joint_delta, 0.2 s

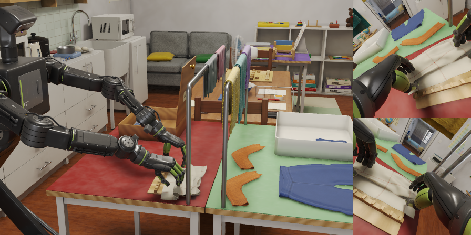R joints 76 28 -98 64 -143 23 -114, 711 -132 831, 31 19 -93, 93 15 34, 28, tips 15 26 124, 21 68 125, 4 69 125, -13 68 122, -27 71 109. L joints 78 8 -95 54 44 -53 76, 690 29 826, 12 -11 -99, -98 -16 -10, 33, tips 15 -24 124, 21 -71 125, 4 -72 125, -12 -72 122, -27 -74 109. Torso joints 384. Base. Camera 1047 -1532 1527, -21 93 -30, 98 22 -1

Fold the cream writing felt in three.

R498499502498494499502497t500501500i500499500m500499500r500501500l500500500 L498496501491505503493501t500502500i500501500m500500500r500500500l500500500 B500500500
